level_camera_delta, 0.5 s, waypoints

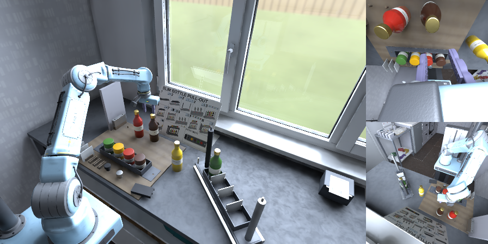R -194 639 993, 0 100 -1, 96 0 -27, 39. Base. Camera 886, 1 58 81, 100 -1 0

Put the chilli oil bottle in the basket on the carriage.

R412529575501503500500 B500500500
